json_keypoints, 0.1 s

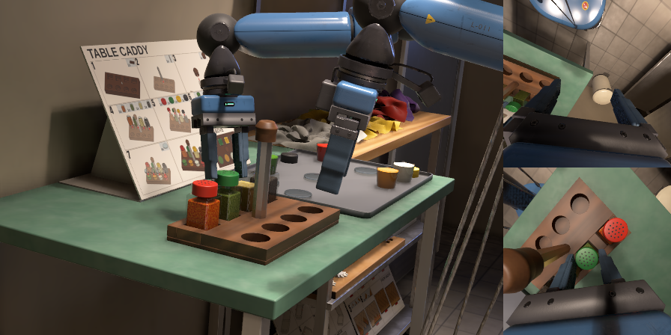R 491 23 100, -21 21 -96, 70 71 0, 43. L 267 238 175, 17 3 -98, -12 99 0, 94. Base. Camera 47 1284 422, 30 -93 -23, -94 -32 8
{"right": {"points": [515.8, -1.7, 214.9, 468.9, 0.8, 100.1, 513.4, 45.6, 100.3]}, "left": {"points": [246.4, 234.7, 292.8, 260.1, 294.3, 174.9, 274.0, 181.2, 174.4]}, "base": [0.0, 0.0, 0.000]}

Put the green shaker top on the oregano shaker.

{"right": {"points": [515.9, -0.9, 214.8, 465.0, -2.8, 100.1, 517.0, 50.0, 100.1]}, "left": {"points": [246.5, 235.2, 292.6, 260.2, 294.7, 174.6, 274.1, 181.6, 174.2]}, "base": [0.1, 0.2, 0.000]}
